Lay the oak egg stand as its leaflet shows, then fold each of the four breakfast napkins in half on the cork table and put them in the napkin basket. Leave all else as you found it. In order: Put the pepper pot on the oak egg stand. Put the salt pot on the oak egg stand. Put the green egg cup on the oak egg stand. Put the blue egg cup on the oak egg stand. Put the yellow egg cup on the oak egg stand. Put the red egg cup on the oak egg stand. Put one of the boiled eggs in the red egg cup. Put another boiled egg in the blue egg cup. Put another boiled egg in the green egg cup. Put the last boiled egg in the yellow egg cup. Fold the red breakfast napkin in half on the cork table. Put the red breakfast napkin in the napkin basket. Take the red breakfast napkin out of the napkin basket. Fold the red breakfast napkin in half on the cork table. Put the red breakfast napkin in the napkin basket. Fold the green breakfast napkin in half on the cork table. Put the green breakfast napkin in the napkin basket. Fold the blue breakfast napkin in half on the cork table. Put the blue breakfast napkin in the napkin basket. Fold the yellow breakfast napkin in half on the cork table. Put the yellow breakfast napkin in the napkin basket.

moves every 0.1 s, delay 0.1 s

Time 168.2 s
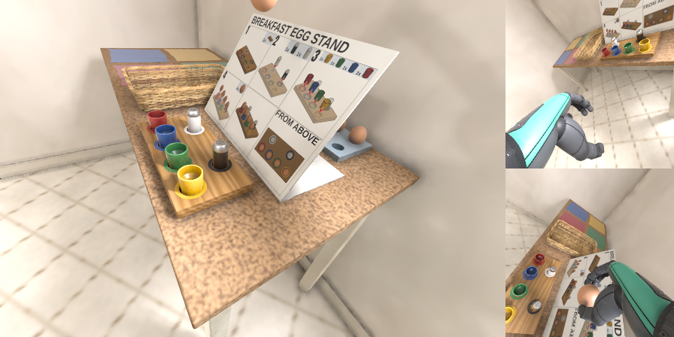C540 R498498344500600500473500596037t515519624i524571626m506573625r489543557l478541552e569498293 L392530257500600500493500400062t515492624i524415626m506415625r490459566l478461559e380537170 E482520

R460521507500506501500l500500499
R462522509500505502500
R465525512500504502500
R467526515500504503500
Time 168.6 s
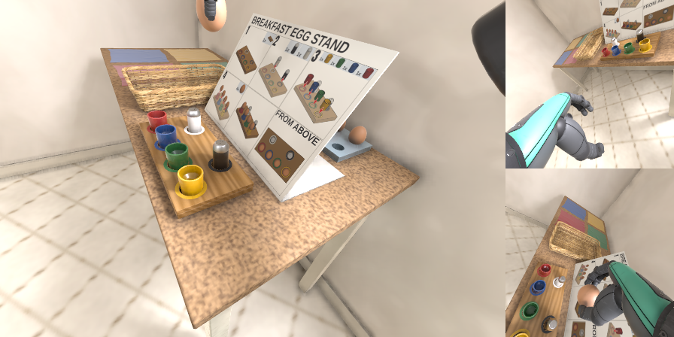C540 R480507347499600499483500598037t515519625i523571625m506572625r490543556l478541551e556498296 L392530257500600500493500400062t515492624i524415626m506415625r490459566l478461559e380537170 E482520

R468528516500504503500
R469528517501504502500
R469528518501504502500
R469528518500504502500
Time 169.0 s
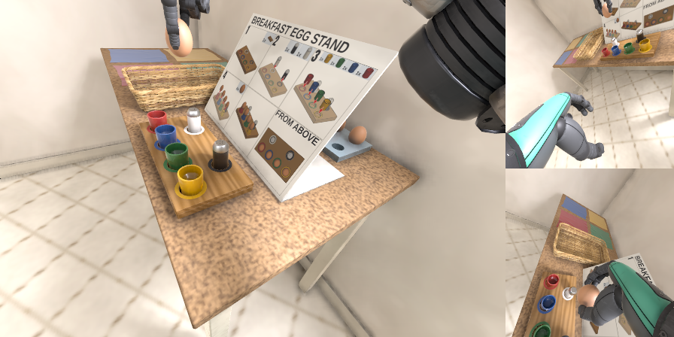C540 R466519354496600499489500599037t515519625i523571625m506572625r490543556l478541551e543503298 L392530257500600500493500400062t515492624i524415626m506415625r490459566l478461559e380537170 E482520

R469528518500504503500e467510495
R470529517501504503500
R474532515501503502500
R479536512501502501500
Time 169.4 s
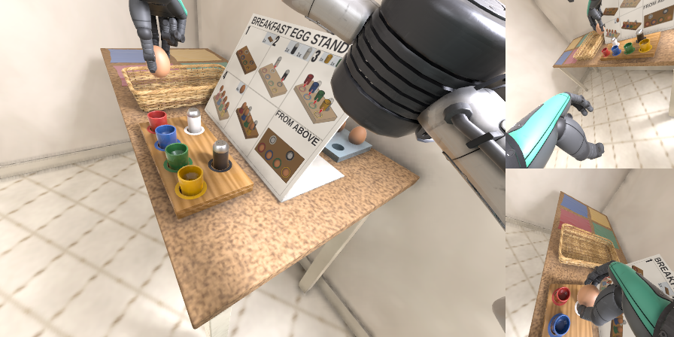C540 R452531362492600499495500600037t515519625i523571625m506572625r490543556l478541551e528508296 L392530258500600500493500400062t515492624i524415626m506415625r490459566l478461559e380537170 E482520

R488536507
R496532503
R500524501i500497500
R501517500t500507499i500498500m500497500r500500501l501500501
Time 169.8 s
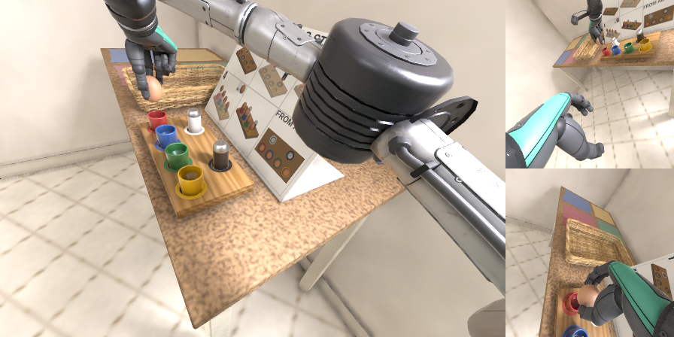C540 R446547366492600500496500600037t515519625i523571625m506572625r490543556l478541551e523516296 L392530258500600500493500400062t515492624i524415626m506415625r490459566l478461559e380537170 E482520

R500509499
Rr500499502l501500502
Rm500496499
R501499500
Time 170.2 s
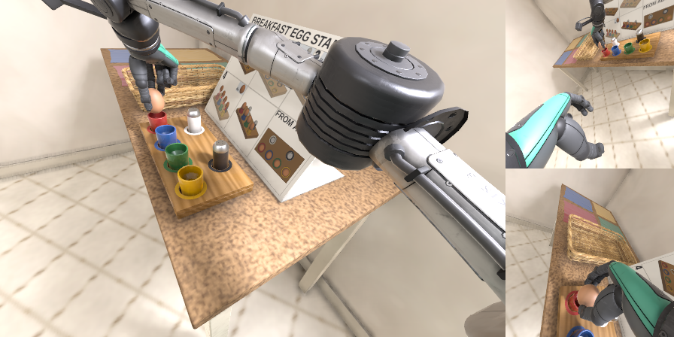C540 R446552366491600500496500600038t515519625i524571626m507573626r490543557l478541552e524518298 L392530258500600500493500400062t515492624i524415626m506415625r490459566l478461559e380537170 E482520

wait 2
R500500500
R500502500
R501503500
R501504500
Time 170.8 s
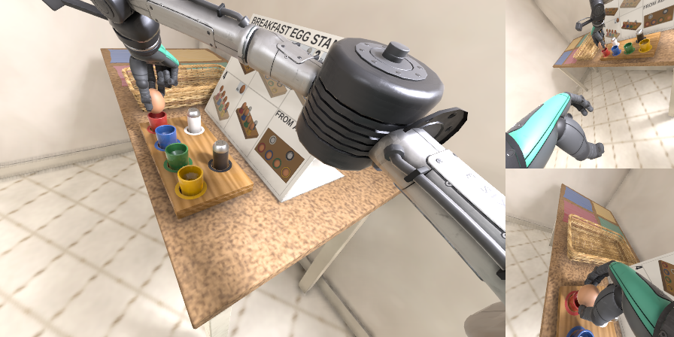C540 R446552366491600500496500600038t514519625i524571626m507573626r490542558l479541553e524519298 L392530258500600500493500400062t515492624i524415626m506415625r490459566l478461559e380537170 E482520

R501505500
R500506499
R500505499
R500504499
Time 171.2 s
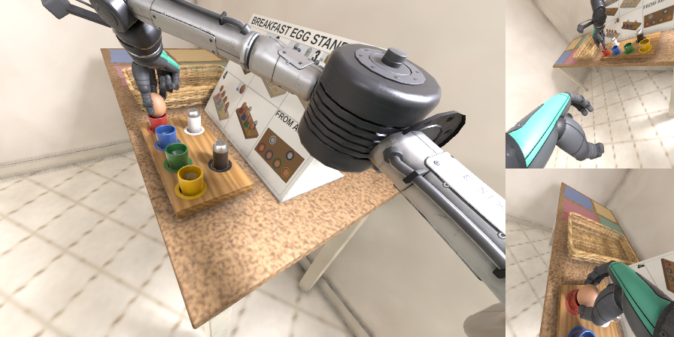C540 R447555366491600500496500600038t514519625i524571626m507573626r490542558l479541553e525520299 L392530258500600500493500400062t515492624i524415626m506415625r490459566l478461559e380537170 E482520

R500503500
R500502500
hold
hold
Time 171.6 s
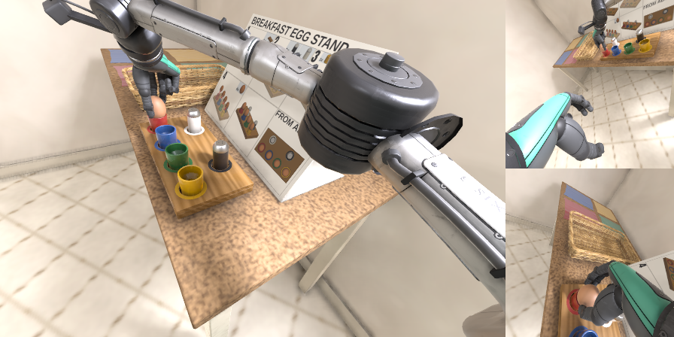C540 R446556366491600500496499600038t515519625i524571626m507573625r490542558l479541553e525520299 L392530258500600500493500400062t515492624i524415626m506415625r490459566l478461559e380537170 E482520

R501501500t501507499l500499500
hold
hold
Rt501506499m500497499
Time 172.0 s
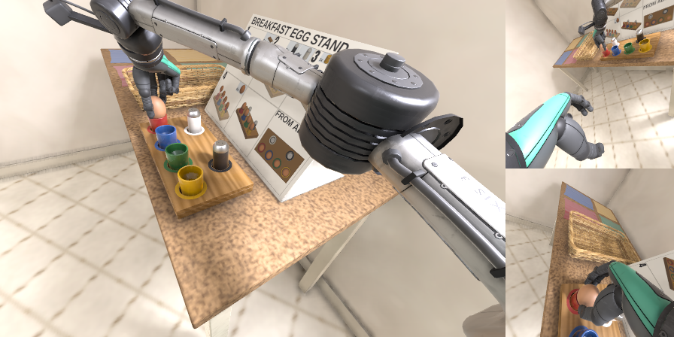C540 R446556366491600500496499600038t515519625i524571626m507573625r490542558l478541553e526521299 L392530258500600500493500400062t515492624i524415626m506415625r490459566l478461559e380537170 E482520

Rt500502500i500499500m500499500
R500500500t500499500i500501500m500501500
Rt500499500i500502500m500502500
Rt500498500i500502500m500502500
Rt500498500i500503500m500503500
Rt500495500i500507500m500505500r500500501l500500501
Rt500493500i500510500m500508500r500498503l500500503
Rt500495500r500497504
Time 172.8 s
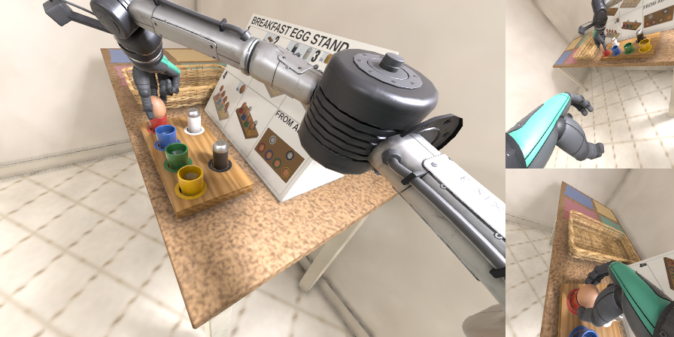C540 R447556366491600500496500600046t515515625i524576626m507577625r490542558l478540553e526521299 L392530258500600500493500400062t515492624i524415626m506415625r490459566l478461559e380537170 E482520

Rl500500503
Rr500500502
Rr500500502l500500502
hold
Rr500500502l501500501
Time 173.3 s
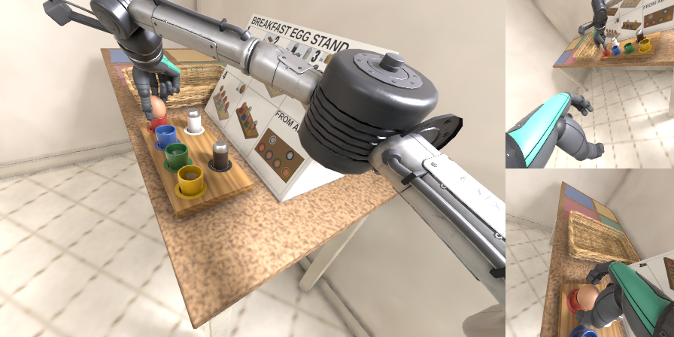C540 R446556366491600500496500600058t515510625i524583626m507583625r490539563l478540557e526521299 L392530258500600500493500400062t515492624i524415626m506415625r490459566l478461559e380537170 E482520

Rl501500501
hold
Rr500501501l500499501
R500498500r500501501
R500491500
R500482499e497488496
R501472499
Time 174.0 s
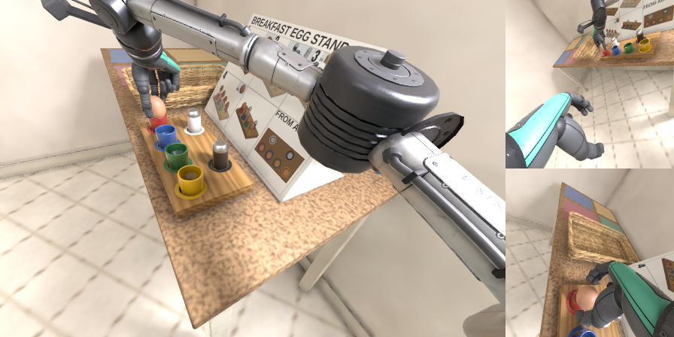C540 R446554366491600500496500600058t515510625i524583626m507583625r490540566l478539559e525520298 L392530258500600500493500400062t515492624i524415626m506415625r490459566l478461559e380537170 E482520

R503464498
R511460494500499499500
R519459489500498499500
R527460485500497498500
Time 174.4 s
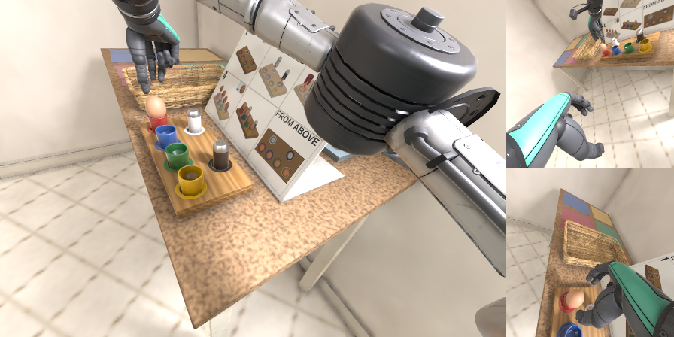C540 R450538364492600500495499600058t515510625i524583626m507583625r490540566l478539559e525513297 L392530258500600500493500400062t515492624i524415626m506415625r490459566l478461559e380537170 E482520

R530463482500496498500
R531465480500495498500e534481502
R532466480499495498500
R532465481499496497500
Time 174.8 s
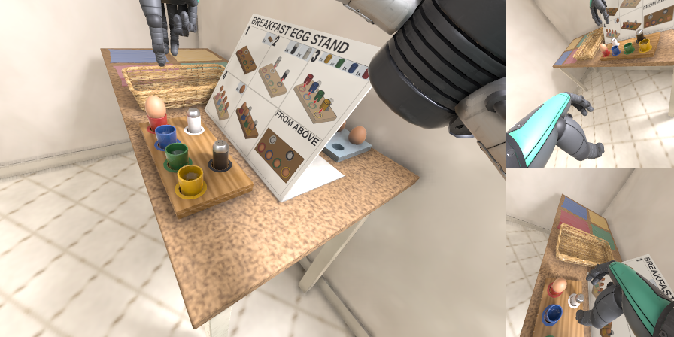C540 R462523356495600501489499599058t515510625i524583626m507583625r490540566l478539559e539505298 L392530258500600500493500400062t515492624i524415626m506415625r490459566l478461559e380537170 E482520

R533466481499496497500
R534467482500496498500
R537469485500495498500
R540472488499494497500
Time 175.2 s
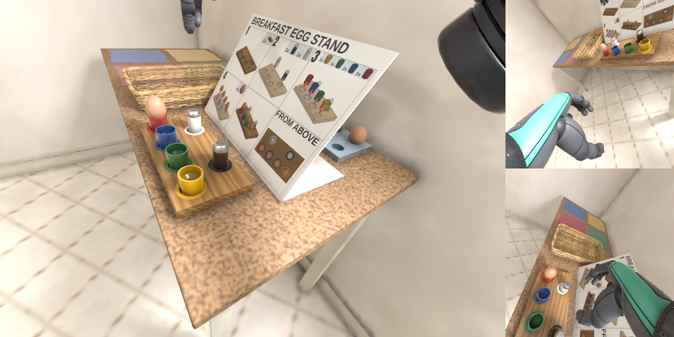C540 R477508348497600501483499599058t515510625i524583626m507583625r490540566l478539559e552500297 L392530258500600500493500400062t515492624i524415626m506415625r490459566l478461559e380537170 E482520

R543475492499494498500e531493493
R545479496499492499500
R548483499499491499500
R549486503500490500500
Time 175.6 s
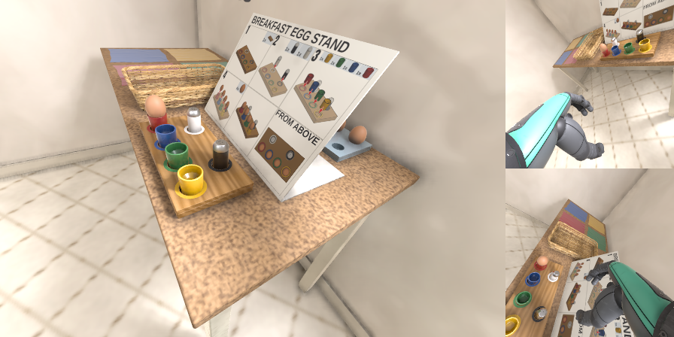C540 R496498345500600500473500596058t515510625i524583626m507583625r490540566l478539559e566497294 L392530257500600500493501400062t515492624i524415626m506415625r490459566l478461559e380537170 E482520

R549489506500490500500
R549492507499491500500e529507493
R549492508499491500500e527506491
R549492508500490500500
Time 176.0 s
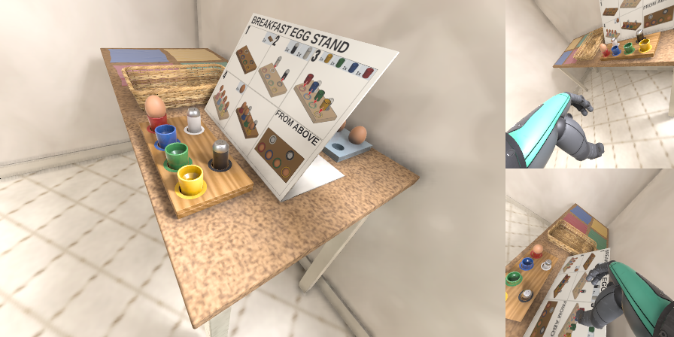C540 R517494347500600500459500591058t515510625i524583626m507583625r490540566l478539559e580501291 L392530258500600500493500400062t515492624i524415626m506415625r490459566l478461559e380537170 E482520

R549493508500490500500
R549496510500491499500
R548499512500492499500
R547503516501496499500
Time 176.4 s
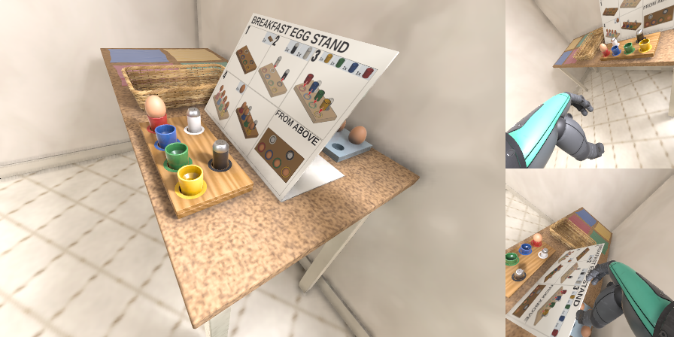C540 R538492351500600500447500585058t515510625i524583626m507583625r490540566l478539559e588504288 L392530257500600500493500400062t515492624i524415626m506415625r490459566l478461559e380537170 E482520

R545508519501500498500e511504495
R543512521501502497500e509504496
R541515522502502497500e509506496
R539520522502502497500
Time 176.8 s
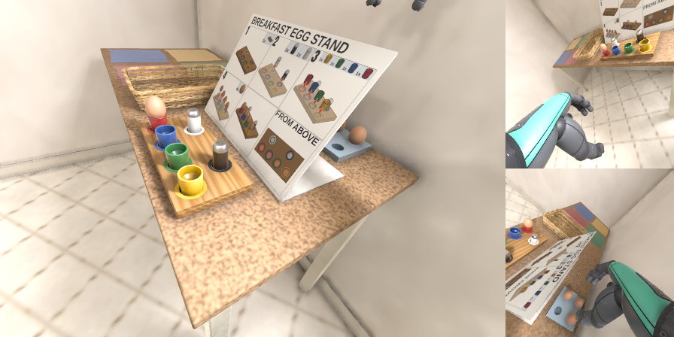C540 R558496360503600502446500584058t515510625i524583626m507583625r490540566l478539559e593507287 L392530258500600500493501400062t515492624i524415626m506415625r490459566l478461559e380537170 E482520

R536525521502502497500
R531532519502502497500
R526538516502501497500
R518543512502501497500
